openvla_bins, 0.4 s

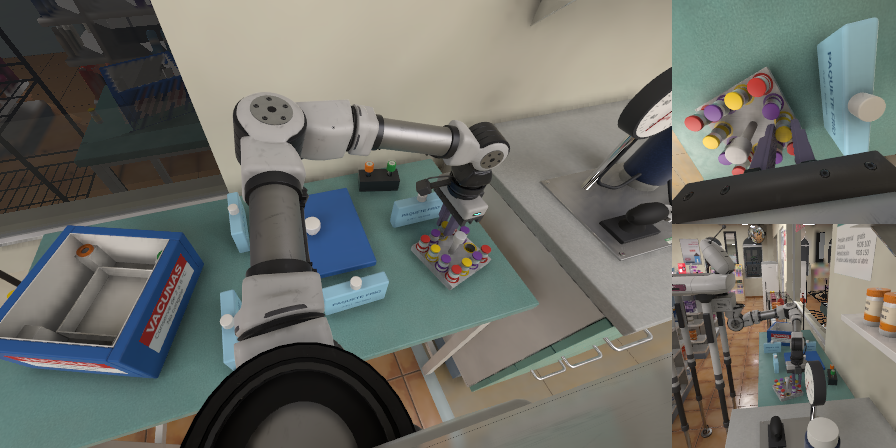R 255 5 684, 0 62 78, -30 -75 59, 20. Base. Head -16 52. Camera 598, 0 -62 -79

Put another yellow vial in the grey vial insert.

128 132 133 128 128 128 72 128 128 128 128 128
